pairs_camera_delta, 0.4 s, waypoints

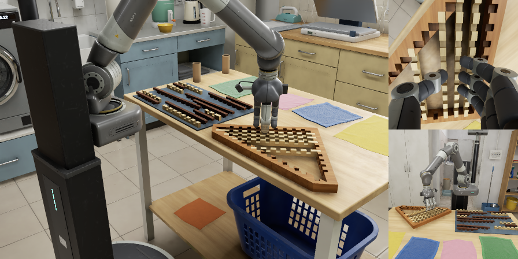R 242 -16 1302, 4 86 50, 18 -50 85, 18, tips 0 -22 176, 30 20 178, 0 20 178, -30 20 178. Base. Camera 612, -2 -91 -42

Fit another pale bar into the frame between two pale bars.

position x=-87 y=-33 z=+65 rotation rx=-0.1 ry=+10.4 rz=+5.5 grip=-7 thumb thumb_x=+0 thumb_y=+6 thumb_z=-2 index index_x=+0 index_y=-2 index_z=-1 middle middle_x=+0 middle_y=-2 middle_z=-1 ring ring_x=+0 ring_y=-2 ring_z=-1 | base forward=+0 left=+0 turn_left=+0.0
